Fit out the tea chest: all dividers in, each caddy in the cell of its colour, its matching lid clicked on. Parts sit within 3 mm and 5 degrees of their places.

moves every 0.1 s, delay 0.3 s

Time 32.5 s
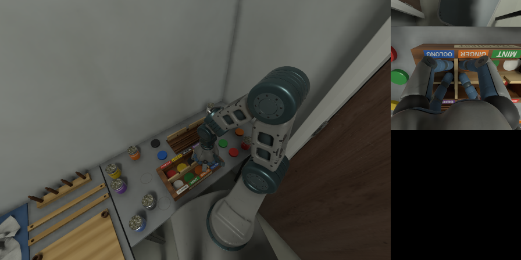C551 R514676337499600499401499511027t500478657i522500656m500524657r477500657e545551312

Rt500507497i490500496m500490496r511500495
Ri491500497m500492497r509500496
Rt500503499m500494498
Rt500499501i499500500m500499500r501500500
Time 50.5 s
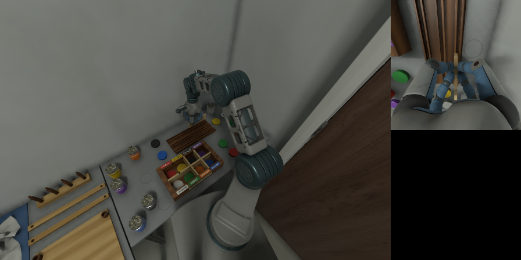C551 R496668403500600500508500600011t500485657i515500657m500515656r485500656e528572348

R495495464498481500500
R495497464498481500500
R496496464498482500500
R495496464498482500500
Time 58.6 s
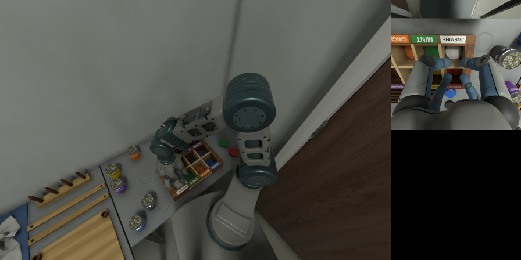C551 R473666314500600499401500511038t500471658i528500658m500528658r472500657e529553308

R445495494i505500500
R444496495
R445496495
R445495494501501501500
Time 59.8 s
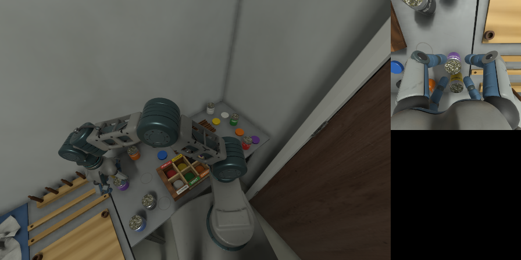C551 R413663306501600500401501512061t500459657i540500658m500540658r459500658e480570308

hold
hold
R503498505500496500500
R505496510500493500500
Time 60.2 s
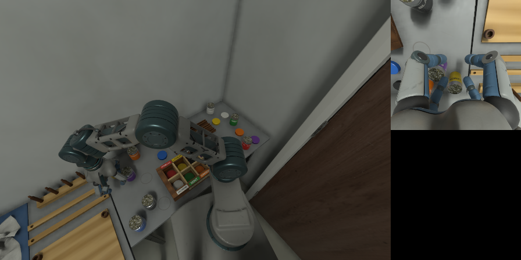C551 R412664306500600500401500512061t500459657i540500658m500540658r459500658e479572308

R508494517500488500500
R510494522500485500500
R512495525500483500500
R511498524500484500500
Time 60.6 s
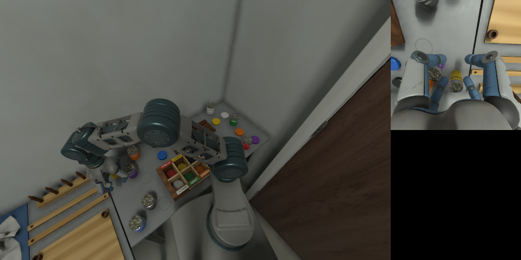C551 R413663309500600500400500505061t500459657i540500658m500540658r459500658e480571309

R508502518500487500500
R505506511500492500500
R503506505500496500500
R501505502
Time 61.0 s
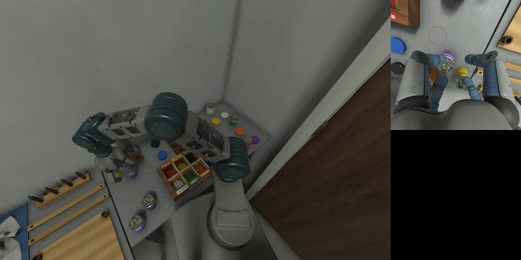C551 R417662319500600500402500482061t500459657i540500658m500540658r459500658e484570313

hold
hold
hold
R501498501500505500500
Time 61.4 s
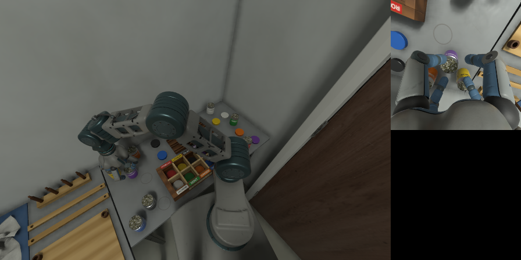C551 R418664321500600500403500476061t500459657i540500658m500540658r459500658e485570315

R501496503500510500500
R502495504500514500500
R502496505500516500500
R503496505500517500500
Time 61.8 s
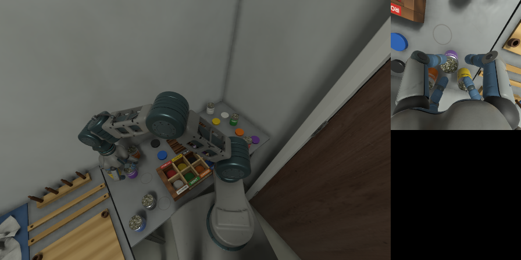C551 R419664321500600500402500481061t500459657i540500658m500540658r459500658e485570315

R503496505500517500500
R502497505500517500500
R502500505500517500500
R502504504500514500500
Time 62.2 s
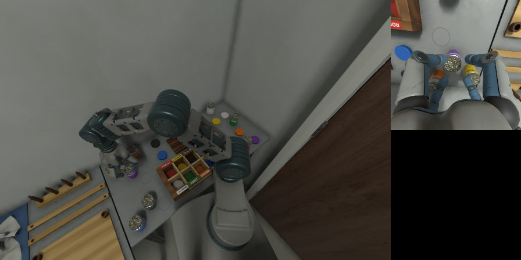C551 R420662323500600500400500504061t500459657i540500658m500540658r459500658e486569315

R502506503500510500500
R501507502500505500500
R500505501
hold
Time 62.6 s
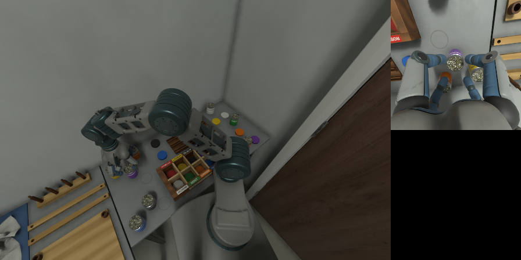C551 R420662325500600500403500526061t500459657i540500658m500540658r459500658e486569316

R500500500
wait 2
R500505499
R500510499
R500516500
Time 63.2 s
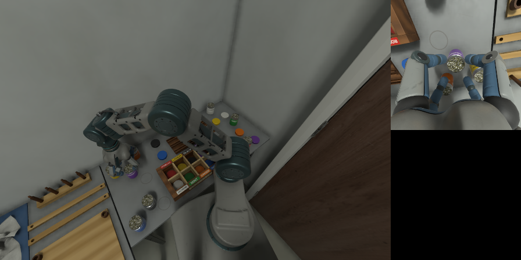C551 R420664325500600500404500529061t500459657i540500658m500540658r459500658e486569316

R500519500e496510501
R500518500
R500513500t500505500i495500500m500494500r505500500
R500507500
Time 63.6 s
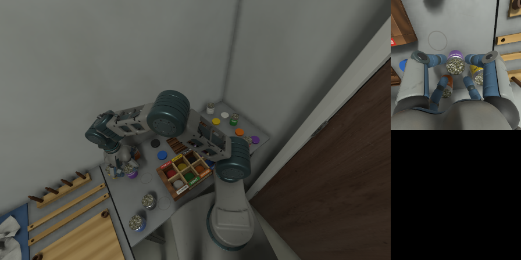C551 R420668325500600500404500528061t500459657i540500658m500540658r459500658e485571317

R500504500t500505500i495500500m500494500r505500500
Rt500505500i495500500m500494500r505500500
Rt500505500i495500500m500494500r505500500
Rt500499500i495500500m500499500r505500500
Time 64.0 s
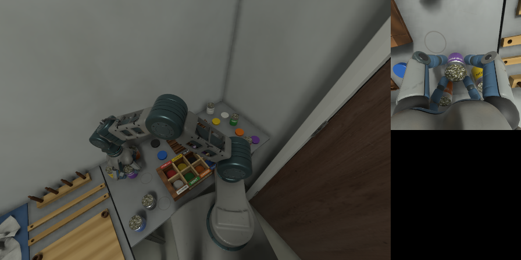C551 R420674325500600500404500528054t500463657i537500658m500536658r462500658e483574317

Rt500503499i495500499m500494498r504500499
Rt500510497i486500495m500484494r513500495
R501496500t500516494i478500490m500476489r522500490
R502489501t500517493i475500489m500474488r525500489
R507480502
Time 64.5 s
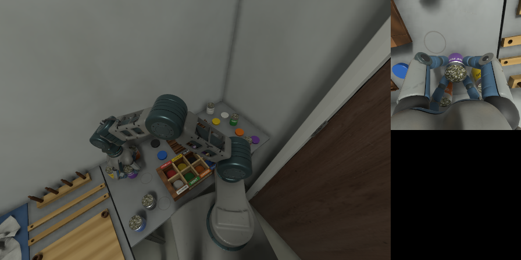C551 R420674325500600500404500528049t500465658i534500658m500533658r466500658e483574317

R516472505
R528470509500499499500r523500490
R540474512500497499500
R547481514500497500500
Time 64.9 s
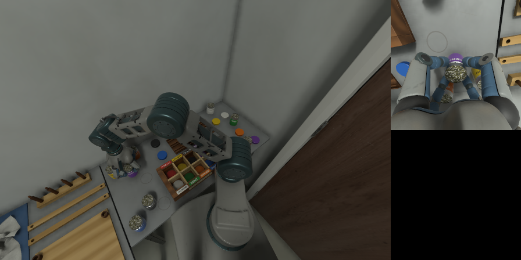C551 R421670325500600500404500528046t500467657i532500657m500532658r468500657e486572317

R550486515500497500500
R551491515500497499500
R551494516500497499500
R551495516
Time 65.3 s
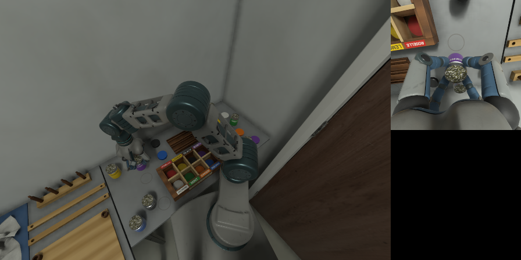C551 R436659330499600500403499526046t500467657i532500657m500532658r467500657e501563317

R552495516500498499500
R551496515500497499500
R551496515499497499500
R551496516499497500500e537496492
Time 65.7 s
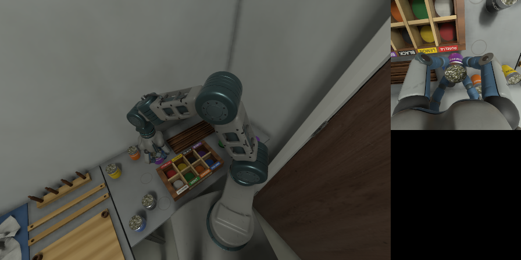C551 R457656338499600501402499522046t500467657i532500657m500532658r467500657e518557317

R551496516500497500500
R552496515500497500500
R551496516500497499500
R548499515500498499500
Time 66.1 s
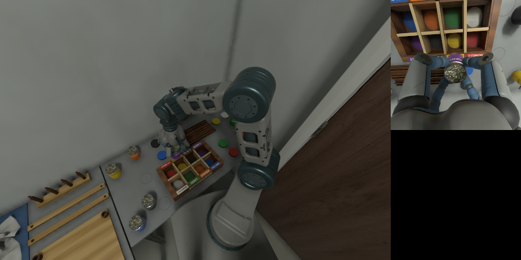C551 R479655345500600500402500518046t500467657i532500657m500532658r468500657e534553315

R543503513500498499500
R533507510
R519511506
R509511503
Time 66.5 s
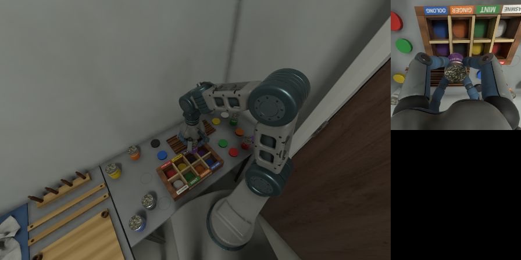C551 R500653352499600500401499514046t500467657i532500657m500532658r468500657e547551311

R503508501
R500504501501499500500
hold
R499500499500500500500
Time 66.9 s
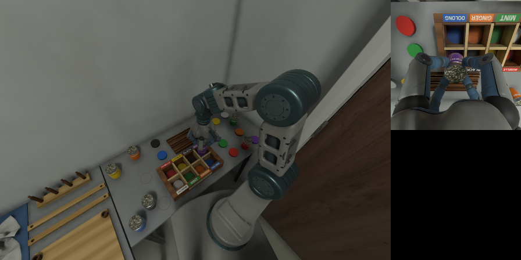C551 R509657355500600500401500512046t500467657i532500657m500532658r468500657e550552311

hold
R500500500
hold
R500503499
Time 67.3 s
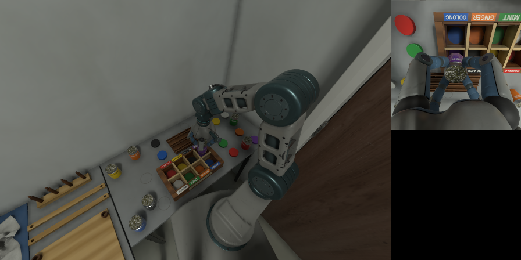C551 R509658355500600500401500512046t500467657i532500657m500532658r468500657e549552311

R500507498501500500500
R500516499
R500522499
R500523500
R500520500
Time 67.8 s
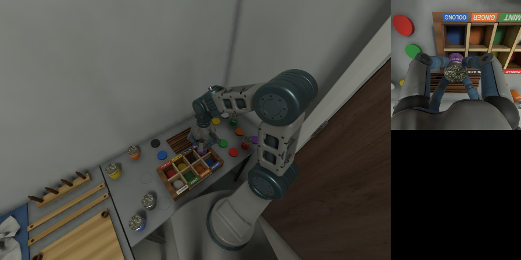C551 R509661355500600501401500512046t500467657i532500657m500532658r468500657e549552312

R500515500
R500510500t500512496i481500492m500481492r518500493
Rt500504499i494500498m500493498r506500498
Rt500499500i501500500m500501500r499500500
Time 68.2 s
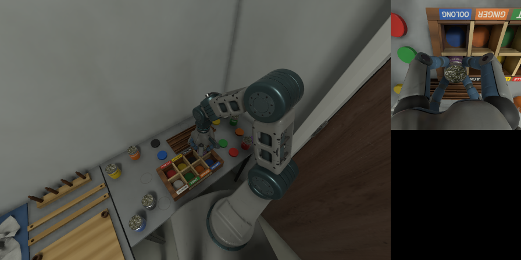C551 R509670355500600501401500512046t500467657i532500657m500532658r468500657e545554316

R500499500t500497500i503500500m500503500r497500500
Rt500495500i505500500m500505500r495500500
Rt500494500i507500500m500508500r494500500
Rt500496500i505500500m500506500
Rm500503500r498500500
